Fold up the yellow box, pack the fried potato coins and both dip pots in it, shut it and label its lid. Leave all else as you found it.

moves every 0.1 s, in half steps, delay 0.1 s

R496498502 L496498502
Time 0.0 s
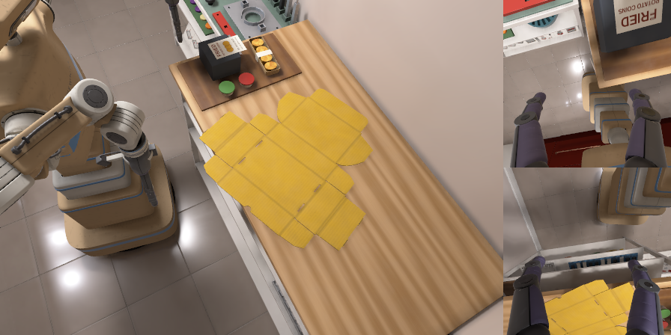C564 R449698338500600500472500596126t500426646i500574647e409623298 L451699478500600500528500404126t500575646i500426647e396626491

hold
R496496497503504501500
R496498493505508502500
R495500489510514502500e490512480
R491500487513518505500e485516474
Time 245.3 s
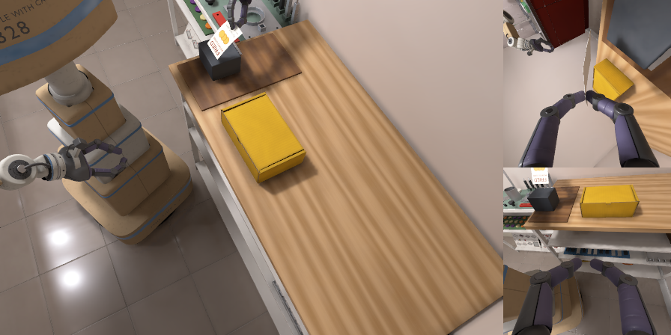C564 R430695349562560550555512417011t500484645i500512646e331657307 L499684458483540410551582527000t500504646i500492646e464615533

R493482486495488507500 L443496397503492496500
R494484483495490507500i500505502 L446496399503492496500
R495486485495490507500 L446496399503490496500
R495488485493490508500 L446496399503490496500
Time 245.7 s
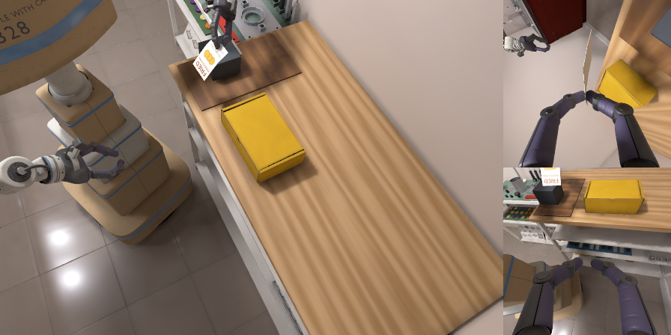C564 R429693347556565552560512421011t500485646i500513646e336652305 L490684439488542410551580531000t500505646i500492646e464615533

R495488485493490508500 L446496399503492496500
R494488483495490507500 L445496398503492496500
R494488483495490507500 L446498399503490496500
R494488483495490507500 L448498403503490496500
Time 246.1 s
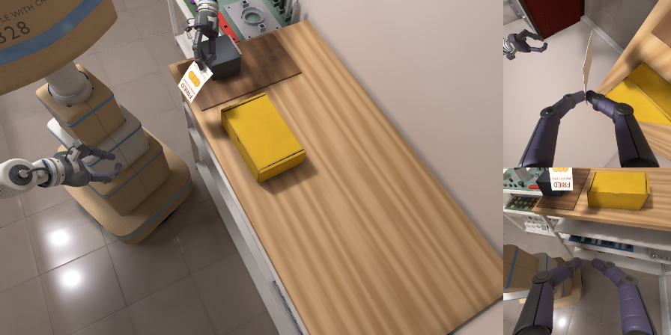C564 R428691343548570553565512425012t500485646i500514646e340647304 L478684415496544411550578536000t500505646i500492646e468627530

R495488485493490508500e527462496 L449498405503490496500
R495490485493490508500e527458496 L450498407503490496500
R497490486495490507500e529464499 L452498412505490496500
R501490488495490507500e537466502 L453498414505492496500
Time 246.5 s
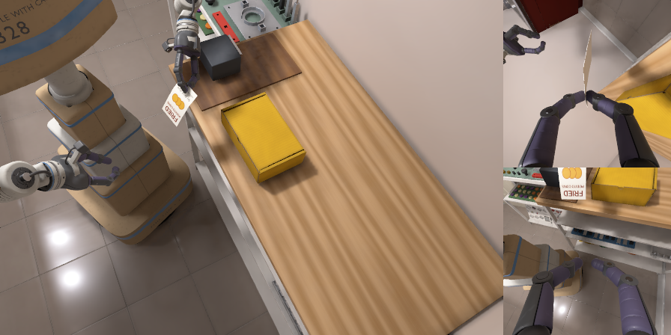C564 R427689340540575553570513429012t500485646i500514646e345640303 L468684396503546411549577541000t500505646i500492646e473648516

R505492488495490507500e538466506 L454498416503492496500
R509494496495490507500e542464508 L456498419503490496500
R510496502493490508500e542466513 L459498424503490496500
R511496508493490508500e545470516 L460498428503490496500
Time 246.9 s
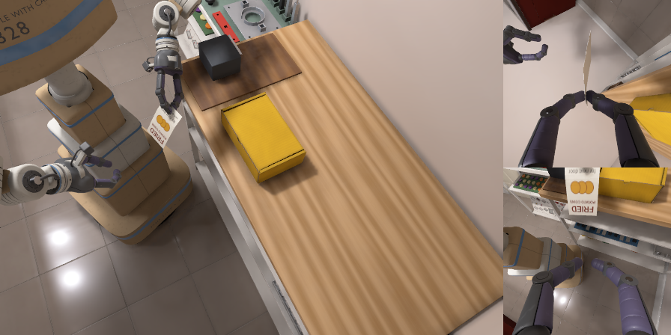C564 R429688338532579553574514434012t500485646i500514646e352633304 L460684378509548413549574546000t500505646i500492646e475662494

R509498509493490508500e546474517 L462500432504490498500
R509500509495490507500e545474518 L464498435504492498500
R509500509495490507500e542472522 L467498441503492496500
R507500510495490507500e540472523 L469498446503490496500
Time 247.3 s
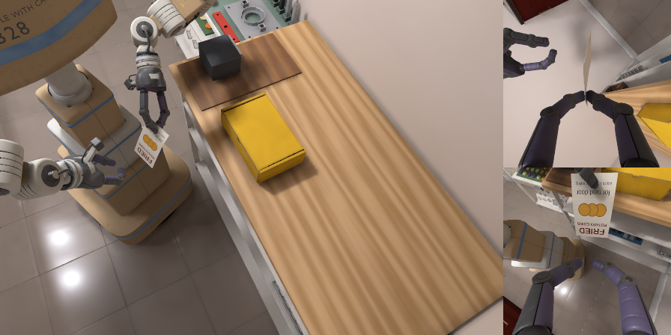C564 R431689339524582552578516439012t500485646i500514646e360628307 L453684364515550414547573550000t500505646i500492646e473668473

R504498509494490505500e536476520 L471500454503490496500
R503498505495494504500e528484517 L482498473
hold
hold
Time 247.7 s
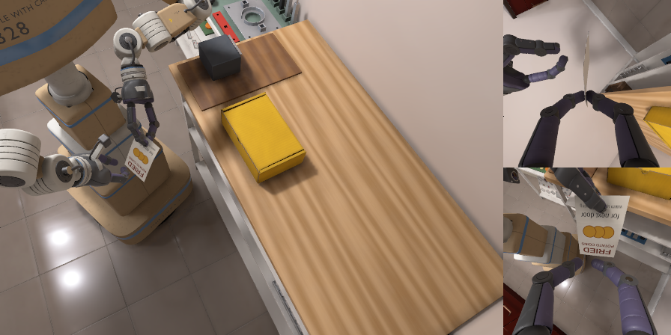C564 R432689339518585550580517443012t500485646i500514646e366623310 L448685356521551416546571554000t500504646i500492646e468670460

hold
hold
hold
R495498504 L499498503
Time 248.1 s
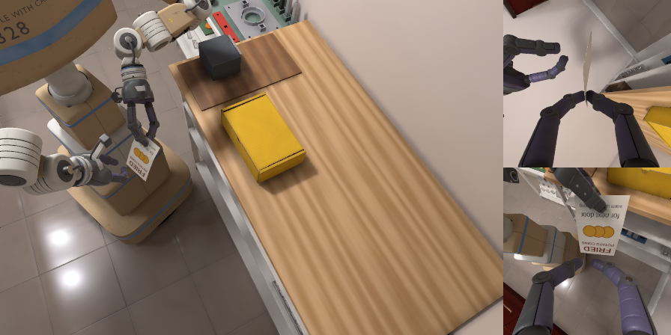C564 R432689340518585550580517443012t500485646i500514646e366623311 L449685356521550416546571554000t500504646i500492646e468670460

L502498504
hold
hold
hold
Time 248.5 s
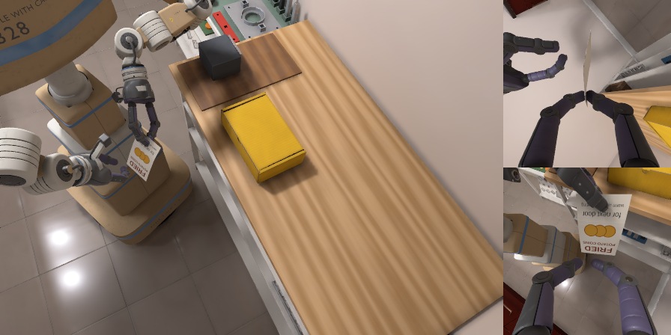C564 R432689340518585550580517443012t500485646i500514646e366623311 L449685356521550416546571554000t500504646i500492646e468670461

B501499501
B503497507
B506492515
B510487524
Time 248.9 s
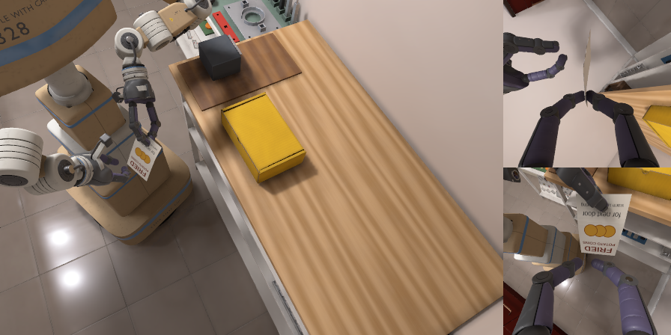C564 R433689340517585550581517444012t500485646i500514646e367623310 L450685356522550416545571554000t500504646i500492646e468670461

B514483532
B517479541
B520475549
B524471556
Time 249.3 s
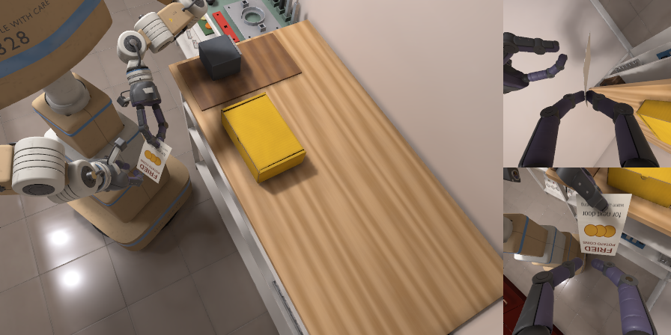C564 R441689337512585551586517452012t500485646i500514646e377623302 L457685355530550419539571559000t500504646i500492646e465670461

B527468562
B530465569
B533463573
B534461576
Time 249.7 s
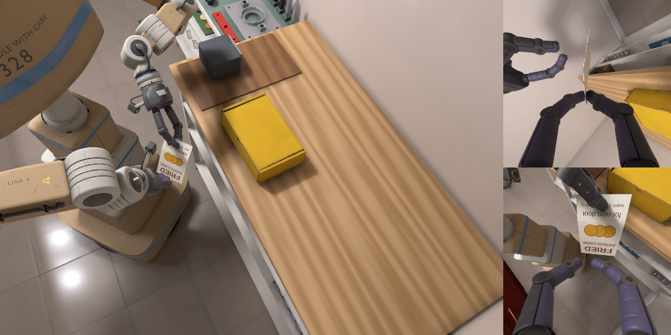C564 R457689335502585553593517469012t500485646i500514646e400623289 L469685355544551426528571565000t500504646i500492646e458670461

B537458582
L498498501 B537457585
B539456587
B539456587
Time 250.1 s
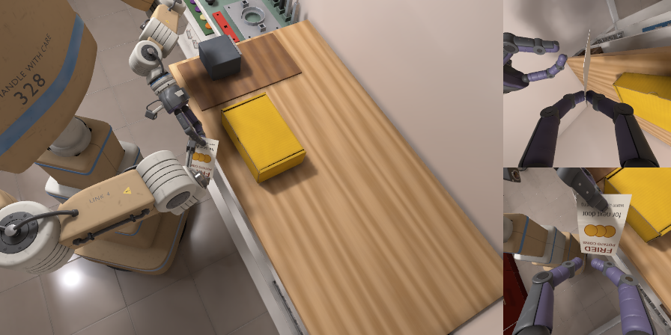C564 R478689336490585552598517492012t500485646i500514646e432623278 L485685358560550438512571570000t500504646i500492646e449670459

B539457587
B539457587
B539457586
B537458582
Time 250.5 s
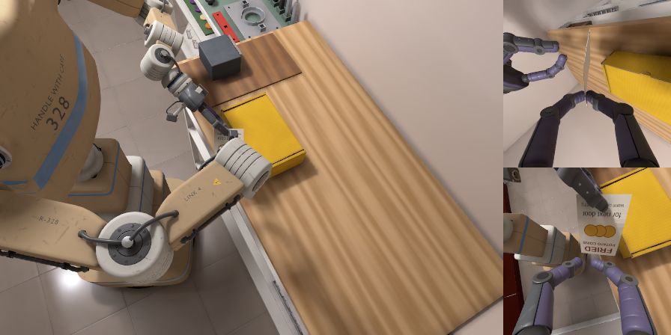C564 R499689342477585548597517516012t500485646i500514646e469623275 L500685366574550455494571570000t500504646i500492646e441670455

B535459580
B532462574
B530465569
B529467565
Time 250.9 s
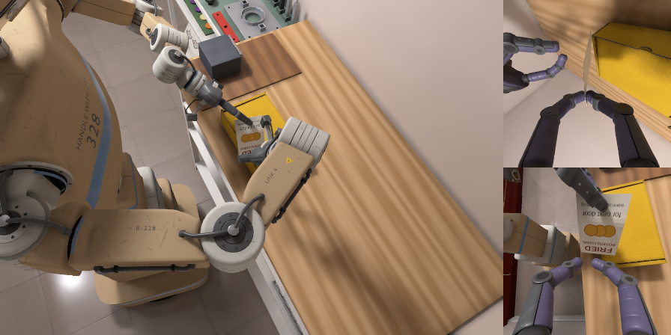C564 R516689352467585542591517537012t500485646i500514646e502623280 L512685375582550472479571567000t500504646i500492646e434670449

B525471557
B522474551
B519478543
B515482534
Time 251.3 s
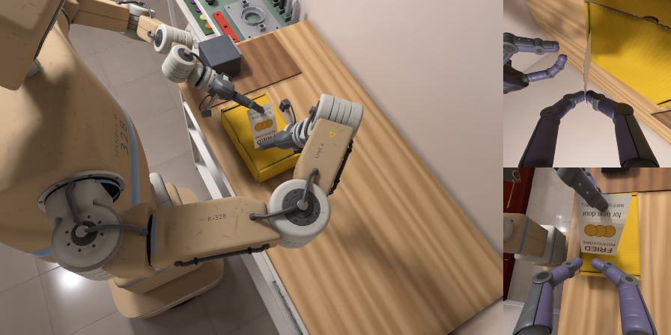C564 R527689362461585536584517551012t500485646i500514646e526623289 L519685384585551486468571563000t500504646i500492646e430670444

B511486526
B507491518
B503496508
hold
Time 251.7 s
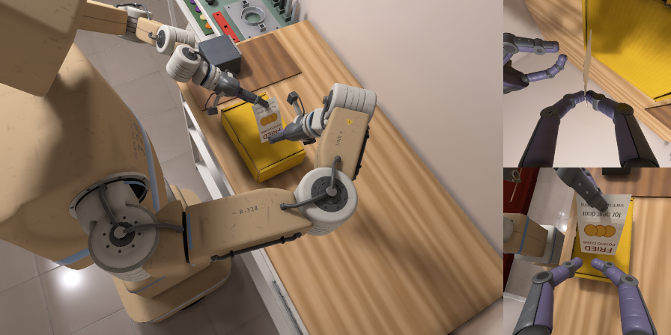C564 R531689366459585533580517557012t500485646i500514646e537623294 L522685388586551492464571561000t500504646i500492646e429670441

hold
R494510505 L498514496
R492522511e494502514 L502532495500502500500
R489530514 L503542496
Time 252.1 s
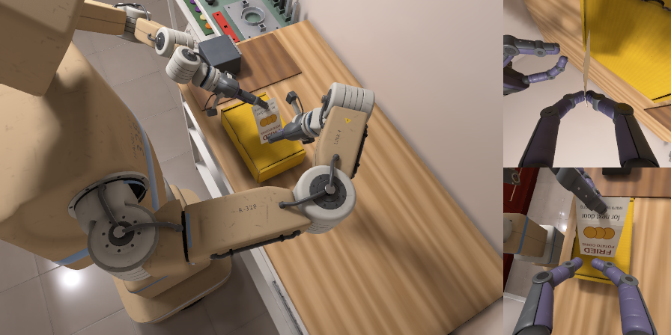C564 R531690367459585533580517557012t500485646i500514646e537624295 L521686387586550492464571561000t500504646i500492646e428670441

R488528512 L500542500501502497500
R488528512501502497500 L492540511
R486528513 L483540524502500499500
R486530513 L479542530504500503500
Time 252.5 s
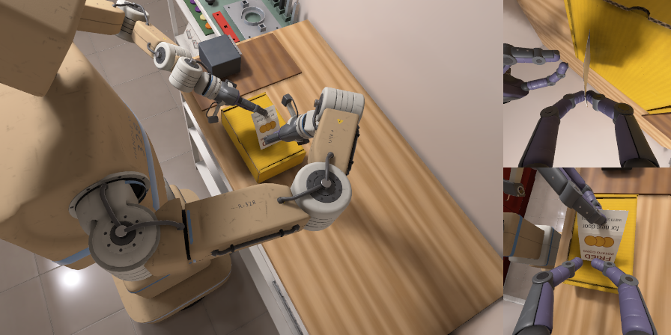C564 R529697370459585533581516557012t500485646i500514646e536626297 L521696389586550491465571562000t500504646i500492646e426671443

R488528512 L482542527506500504500
R490530512 L486540520509500505500
R491530513502500499500 L487534515512500505500
R490530512 L491524509
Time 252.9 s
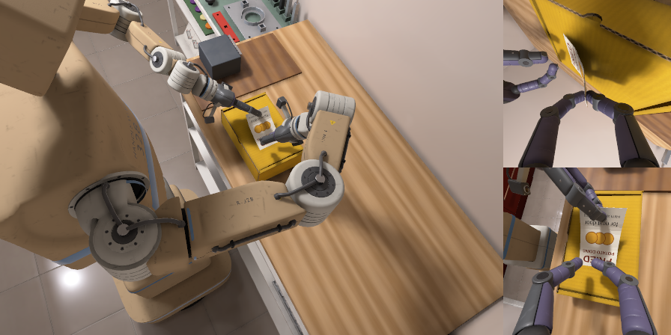C564 R527703373460585533581516556012t500485646i500514646e535630300 L518704394585552493464567564000t500504646i500492646e420671445

R489530510 L494518505
R494528505 L496508502e503496501
R496526500
R497522499
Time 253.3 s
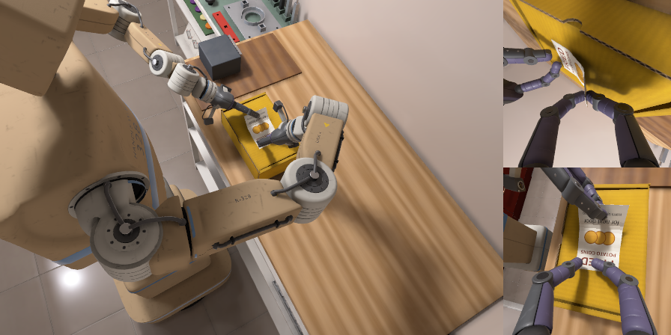C564 R526710375460585534581516557012t500485646i500514646e533634303 L517708395584554495463565567000t500504645i500492646e419672446

R496516497
R496510497
Ri500503502
hold
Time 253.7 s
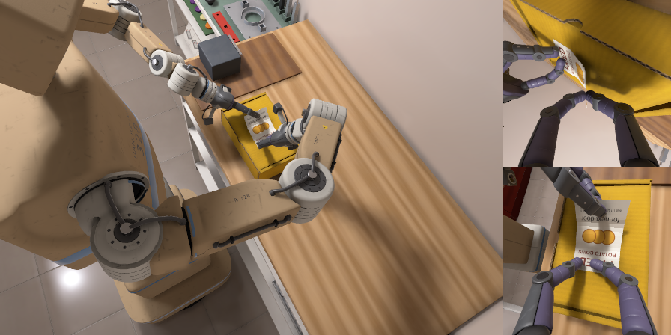C564 R526713376460585535581515557010t500485646i500511645e533636304 L517708395584554495463565566000t500504645i500492646e420671446

Ri500505503
hold
Ri500506504
Ri500507504
R495504494i500508504
R495492494i500509504
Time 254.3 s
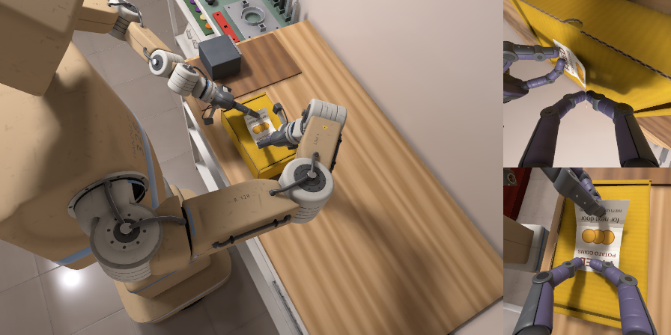C564 R526712376460585535581515557010t500485646i500511645e533636304 L517708395584554495463565566000t500504645i500492646e420671446

R494480496i500509504
R488480512500502500500i500508504
R480486528i500500501
R475494535i500496498
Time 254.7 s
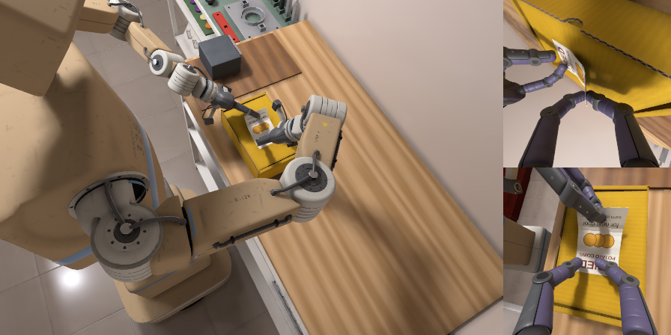C564 R525710377460585535581515556019t500485646i500520649e533635304 L518708395584554495463565566000t500505645i500492646e420671446

R476498534i500495497
R484514521i500496498
R492526506
R498522496
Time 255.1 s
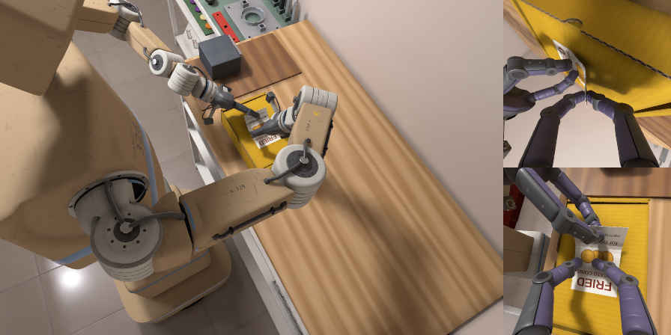C564 R521711384460585535581515556012t500485646i500514646e530635310 L517708395584554495463565567000t500505646i500492646e420671446

Lt500495497i500508496
Ri500506503 Lt500498499i500503499
Ri500508504 Lt500501500i500499500
Ri500509504 Lt500503500i500496500
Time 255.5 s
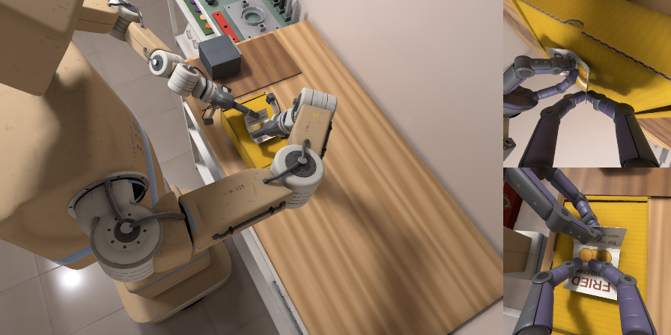C564 R522712384460585535581515556007t500485646i500509644e529636311 L517708395584554495463565566000t500506646i500492646e420671446

Ri500510505 Lt500504500i500494500
Ri500511505 Lt500508499i500494500
Ri500512506 Lt500507499i500496501
Ri500513506 Lt500506499
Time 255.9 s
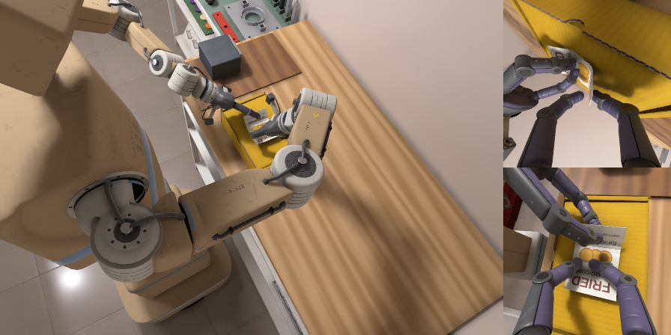C564 R522713384460585535581515556008t500485646i500510644e529636311 L517708395584554495463565566011t500514646i500487646e420671446

Ri500514506
Ri500515506
R496508493497500499500i500516506 Lt500498499
Lt500497499
